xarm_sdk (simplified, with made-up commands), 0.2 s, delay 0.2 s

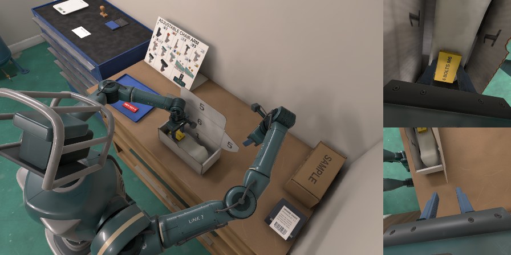R 602 -243 1079, 0 33 -94, 100 2 0, 40. L 521 82 861, 0 0 -100, -100 -1 0, 44. Base. Camera 43 -411 1845, 46 38 -80, 70 -71 5
right.set_servo_cartesian([601.8, -243.0, 1079.3, 179.8, -19.2, 91.4])
right.set_gripper_position(308)
left.set_servo_cartesian([521.3, 82.2, 860.9, 180.0, 0.1, -89.3])
left.set_gripper_position(341)
base.move(0.0, 0.0, 0.0)

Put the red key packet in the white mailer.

right.set_servo_cartesian([601.6, -243.1, 1079.2, 179.8, -19.2, 91.4])
left.set_servo_cartesian([520.9, 82.8, 862.7, 180.0, 0.2, -89.3])
left.set_gripper_position(424)
